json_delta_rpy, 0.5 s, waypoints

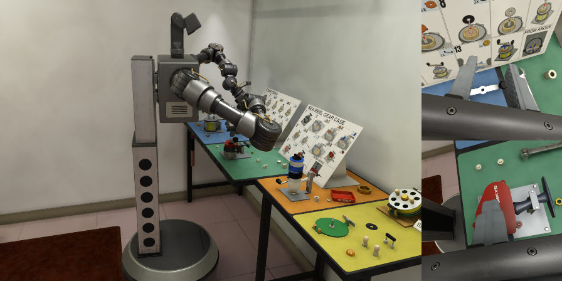R 321 -62 126, -9 68 -72, 99 13 0, 0. L 514 236 176, 66 -24 -71, -34 -94 0, 38. Base. Camera -48 -1564 642, 16 93 -34, 99 -16 2

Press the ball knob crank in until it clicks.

{"right": {"position": {"x": 24.3, "y": -19.8, "z": 37.9}, "rotation": {"roll": 0.0, "pitch": -0.2, "yaw": -9.9}, "grip": 0.54}, "left": {"position": {"x": -0.9, "y": -0.1, "z": 0.9}, "rotation": {"roll": 0.0, "pitch": -0.1, "yaw": 0.0}}}
